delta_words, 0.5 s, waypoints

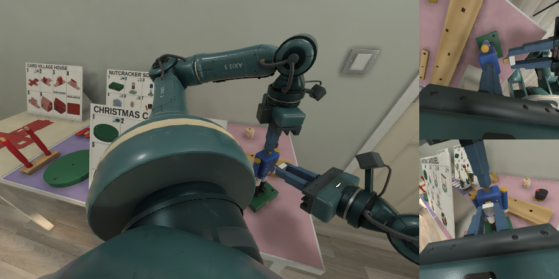R 184 291 259, -51 26 82, 85 1 53, 21. L 154 257 310, 1 100 0, 4 0 -100, 0. Base. Head 74 37. Camera 466, 0 60 80, 100 0 0

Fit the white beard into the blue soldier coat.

R left 6 down 1 away 12 tipright 1 close 21 L down 4 tipaway 0 open 1 B500500500 E499500
